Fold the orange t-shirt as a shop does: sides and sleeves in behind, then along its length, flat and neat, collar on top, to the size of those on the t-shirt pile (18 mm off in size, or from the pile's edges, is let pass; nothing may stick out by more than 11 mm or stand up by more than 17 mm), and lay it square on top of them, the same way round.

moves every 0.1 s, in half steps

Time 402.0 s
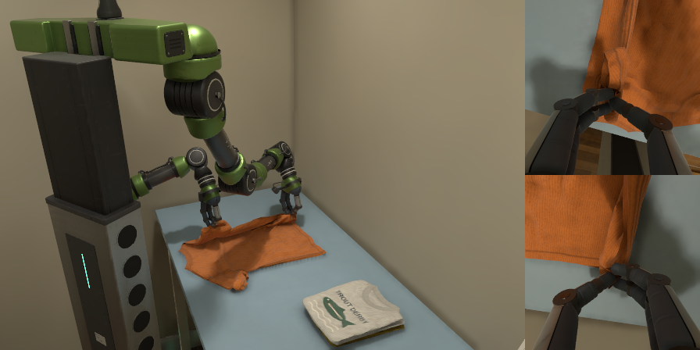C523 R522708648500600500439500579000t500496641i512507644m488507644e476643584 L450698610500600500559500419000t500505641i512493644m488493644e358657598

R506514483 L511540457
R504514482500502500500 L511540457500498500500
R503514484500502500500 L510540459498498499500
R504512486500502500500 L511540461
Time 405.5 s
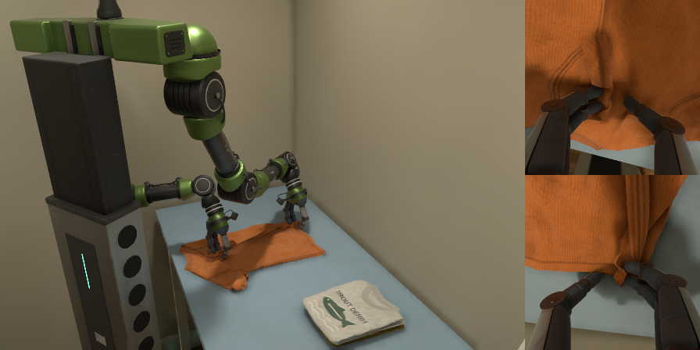C523 R527715638500600500441500581031t500476646i512525646m488523647e476646577 L457714590499600500560501420030t500524646i512477647m488477647e360657599

R509498480i500499501 L509500480
R508500477 L510500478
R508500477i500498500 L510500478
R507500475i500498500 L510500478
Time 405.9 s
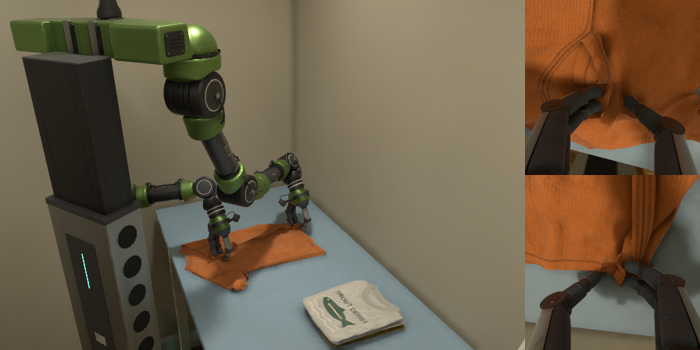C523 R528715634500600500441500581031t500476646i512525647m488523647e475647574 L458714587500600500560501420030t500524646i512477647m488477647e362657600

R509500476i500497500 L510500478
R507500479i500497500 L507500479
R505498485i500498499 L505500485
R502494490500498500500 L502496492
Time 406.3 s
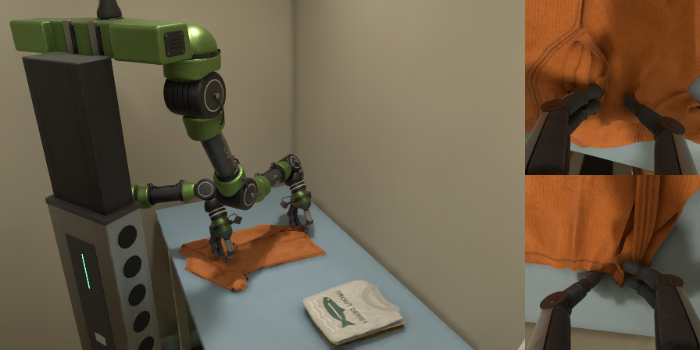C523 R530715631500600500441500581030t500476646i512523647m488523647e475649571 L460715584499600500560501420030t500524646i512477647m488477647e363657600

R501490494i500498499 L500490496501498498500
R500482496500494500500 L498482499
R499472497500492500500t500501500i500499500m500499500 L497474501500496500500
R499466497500488500500i500500501 L494468504500494500500
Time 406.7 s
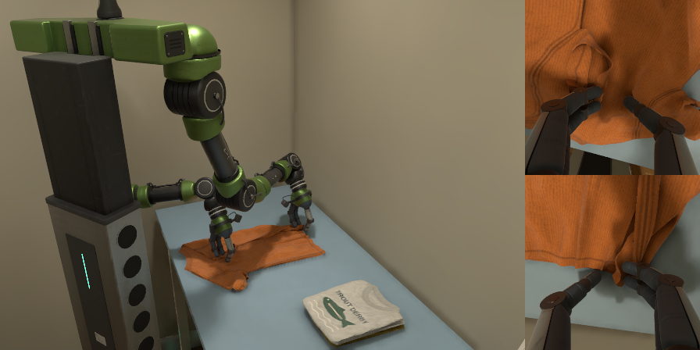C523 R530712630500600500439500579029t500476646i512522646m488523647e475649570 L460712584500600501561501421030t500524646i512477647m488477647e363657600

R499464497500488500500i500500501 L493464506498492499500
R496464498500486500500 L492464507500492500500
R496462500500486500500t500501500i500499500 L490464513500492500500i500501500
R493462506500486500500m500499500 L485464522500492500500
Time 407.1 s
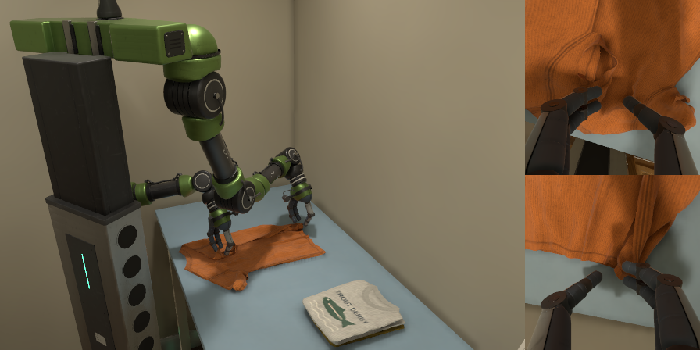C523 R530706630500600500433500574028t500477646i512522647m488522647e474650569 L459706585500600500565500424030t500524646i512477647m488477647e362657600

R490462511500486500500i500498500 L480464535500492500500t500499500
R487462518500486500500t500501500i500499500m500498500 L475464548500490500500m500501500
R484464521500486500500i500499500m500499500 L473464554500490500500
R486470520500488500500t500501500m500499500 L475472548500492500500
